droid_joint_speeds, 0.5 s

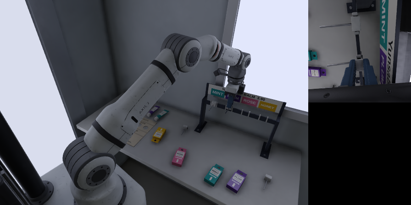R joints 8 51 64 -1 65 -108, 738 -95 1036, -1 -1 -100, 98 18 -1, 14. Torso joints 593. Base. Camera -60 -382 1594, 58 58 -57, 69 -72 -4

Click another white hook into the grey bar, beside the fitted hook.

[0.00, 0.03, 0.01, 0.00, -0.04, 0.00, 1.00, 0.000, 0.000, 0.000, 0.000]
